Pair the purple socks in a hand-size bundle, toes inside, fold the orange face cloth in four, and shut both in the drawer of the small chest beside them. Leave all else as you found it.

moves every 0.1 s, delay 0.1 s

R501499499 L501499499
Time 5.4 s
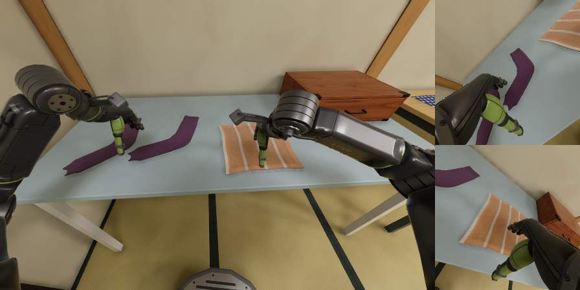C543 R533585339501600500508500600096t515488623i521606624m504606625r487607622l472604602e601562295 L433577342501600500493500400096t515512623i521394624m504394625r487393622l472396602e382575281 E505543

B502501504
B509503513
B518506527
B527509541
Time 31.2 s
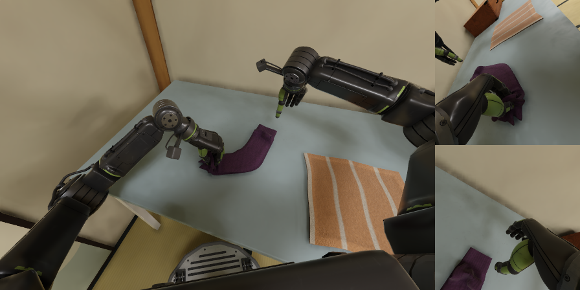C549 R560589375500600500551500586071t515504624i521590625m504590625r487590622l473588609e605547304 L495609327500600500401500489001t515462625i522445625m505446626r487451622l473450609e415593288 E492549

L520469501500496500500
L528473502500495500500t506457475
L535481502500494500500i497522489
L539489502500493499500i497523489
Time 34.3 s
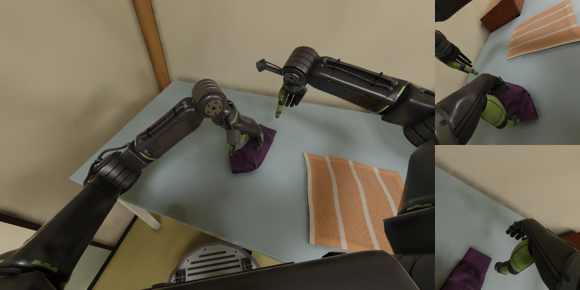C549 R560589375500600500551500586071t515504624i521590625m504590625r487590622l473588609e605547304 L519594329500600500406500465062t515492624i521415625m504415625r487415622l472413609e436584299 E492549

L450488503500482500500e458491493
L450492504500481500500e456488491
L450492505500481501500e461494488
L450493504500481501500e466498486
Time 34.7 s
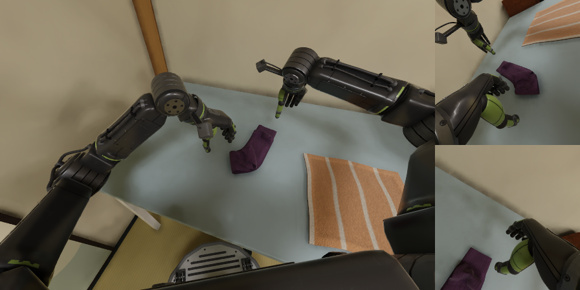C549 R560589375500600500551500586071t515504624i521590625m504590625r487590622l473588609e605548304 L498589331500600500419501442062t515491624i521415625m504415625r487415622l472412609e419581296 E492549

L451492504500481500500
L450492505500481500500
R498499498 L450492505500482500500
R494502495 L450492504500482501500
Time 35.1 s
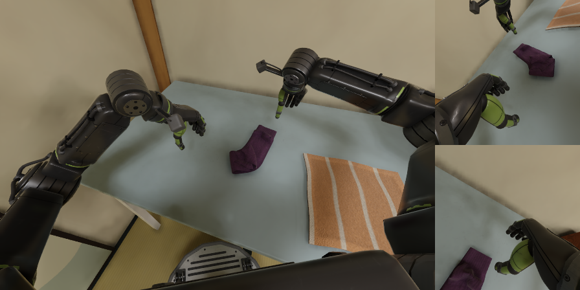C549 R560589375500600500551500586071t515504624i521590625m504590625r487590622l473588609e605548304 L477586333501600500439501421062t515491624i521415625m504415625r487415622l472412609e404581289 E492549

R488507491 L450492504500481501500
R481513485 L450492504500481501500
R475518481 L450492504500481500500
R474522481 L450492504500481500500
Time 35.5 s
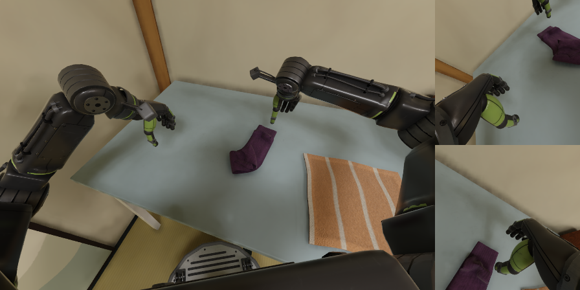C549 R554594371500600500551500586071t515504624i521590625m504590625r487590622l473588609e604549305 L455583335500600500463500407062t515491624i521415625m504415625r487415622l472412609e393578281 E492549

R478524484 L450492505500481500500
R487522490 L450492505500481500500
R495516496 L451492504500481501500
R500509499 L454492504500482501500
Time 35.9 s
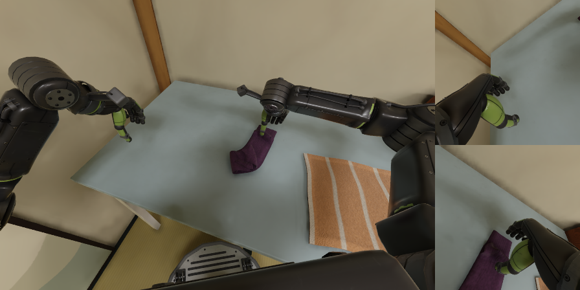C549 R546604365500600500551500586071t515504624i521590625m504590625r487590622l473588609e602554307 L434580337500600500491500400062t515491624i521415625m504415625r487415622l472412609e384576272 E492549

R501502499 L458493504500484500500
L466494503500487500500
L476496502500491501500
L488497501500495501500
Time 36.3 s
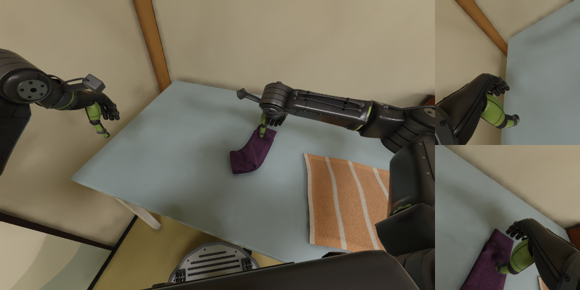C549 R547605365500600500551500586071t515504624i521590625m504590625r487590622l473588609e602555308 L417578339500600500513500401062t515491624i521415625m504415625r487415622l472412609e379573266 E492549

hold
hold
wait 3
R501499499 L502499499
hold
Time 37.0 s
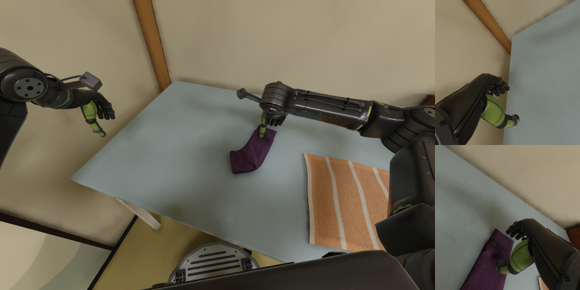C549 R547605365500600500551500586071t515504624i521590625m504590625r487590622l473588609e602555307 L415578339500600500515500401062t515491624i521415625m504415625r487415622l472412609e379572266 E492549

hold
hold
R500505500t500506500i500494500m500495500r500495500l500498500
R500511501
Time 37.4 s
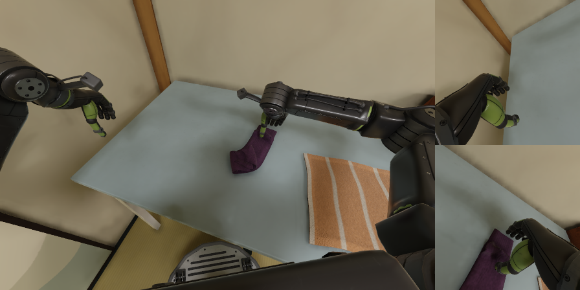C549 R547605365500600500551500586071t515504624i521590625m504590625r487590622l473588609e602555307 L415578339500600500515500401062t515491624i521415625m504415625r487415622l472412609e379572266 E492549

R500515502t500506500m500495500r500495500
R500514502t500505500i500495500m500495500r500495500l499502499
R500511500t500505500i500495500m500495500r500495500l499503498
R500507499t500505500i500495500m500495500r500495500l499506498
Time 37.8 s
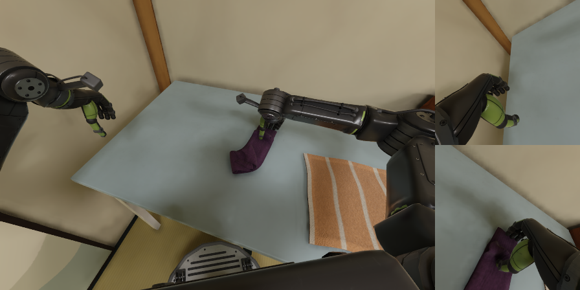C549 R547611366500600500551500586059t515510624i521584625m504584625r487584622l474583611e601557308 L415578339500600500515500401062t515491624i521415625m504415625r487415622l472412609e379572266 E492549

R500505498i500495500m500495500r500495500l499508498
R500505497t501505500i500495500m500495500r500495500e499498501
R500505496t501505500i500495500m500495500r500495500
R500505496t501505500i500495500m500495500r500495500
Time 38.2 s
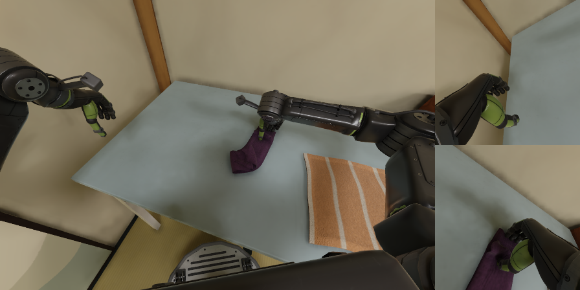C549 R546612367500600500551500586051t514512624i521578625m504578625r487578622l473589609e601557308 L415578339500600500515500401062t515491624i521415625m504415625r487415622l472412609e379572266 E492549

R500505496t501505500i500495500m500495500r500495500
R499505496i500495500m500495500r500495500
R499505496t501505500i500495500m500496500r500495500
R499505496i500495500m500496500r500495500
